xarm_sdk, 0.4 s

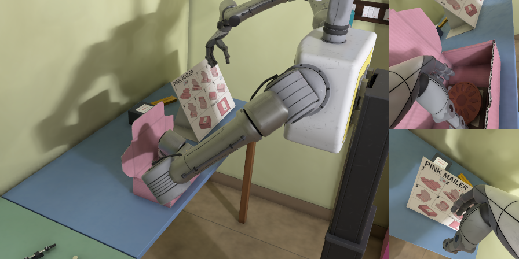R 596 -466 339, -40 4 -92, 91 -9 -40, 60, tips 12 13 134, 25 89 136, 6 89 135, -11 90 131. L 559 15 58, 1 -1 -100, -65 76 -2, 104, tips 9 10 133, 25 -112 135, 6 -112 136, -11 -112 131. Base. Camera -143 1184 1051, 39 -77 -51, -88 -48 3
right.set_servo_cartesian([596.1, -466.4, 339.4, -156.5, -0.2, 84.2])
right.set_gripper_position(496)
right.move_thumb(12.3, 12.6, 134.0)
right.move_index(24.9, 89.0, 135.6)
right.move_middle(6.4, 89.5, 135.4)
right.move_ring(-10.9, 90.0, 131.5)
left.set_servo_cartesian([558.7, 14.6, 58.2, -178.8, 0.1, -139.4])
left.set_gripper_position(850)
left.move_thumb(8.8, 10.0, 133.0)
left.move_index(25.1, -112.0, 134.8)
left.move_middle(6.3, -112.4, 135.5)
left.move_ring(-11.4, -112.3, 131.3)
base.move(0.0, 0.0, 0.0)

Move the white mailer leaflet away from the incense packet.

right.set_servo_cartesian([596.0, -466.5, 339.5, -156.5, -0.2, 84.2])
right.move_thumb(12.6, 12.3, 134.1)
right.move_index(24.9, 88.9, 135.6)
right.move_middle(6.5, 89.2, 135.1)
right.move_ring(-10.9, 90.3, 131.4)
left.set_servo_cartesian([554.0, 48.3, 140.2, -179.1, -0.2, -135.5])
left.set_gripper_position(752)
left.move_thumb(10.3, 1.0, 134.1)
left.move_index(25.0, -103.0, 136.0)
left.move_middle(6.3, -105.8, 135.5)
left.move_ring(-11.4, -105.6, 131.3)
base.move(0.0, -0.1, 0.0)
